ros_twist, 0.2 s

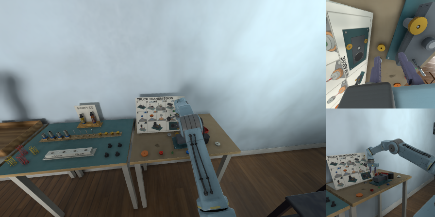R 753 -38 894, 1 0 -100, -91 -41 0, 37. Camera 29 174 1488, 86 -10 -51, -11 -99 0

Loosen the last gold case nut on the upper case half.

twist: {linear: {x: -0.021, y: -0.090, z: 0.056}, angular: {x: 0.01, y: 0.01, z: -2.10}}
gripper: {position: 0.037}
